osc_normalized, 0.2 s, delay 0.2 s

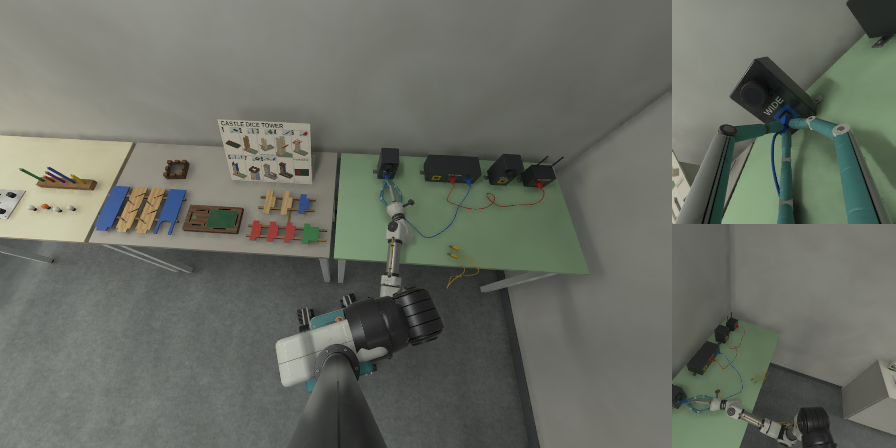R 634 -456 41, 99 -13 -10, -12 -18 -98, 9, tips 0 -8 199, 13 8 200, -5 8 199. Base. Camera 43 -23 1099, 38 -11 -92, -28 -96 0

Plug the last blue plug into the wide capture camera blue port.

[0.000, 0.000, 0.000, 0.000, 0.000, 0.000, 1.00, 0.000, 0.000, 0.000, 0.000, 0.000, 0.000, 0.000, 0.000, 0.000, 0.000, 0.000, 0.000]
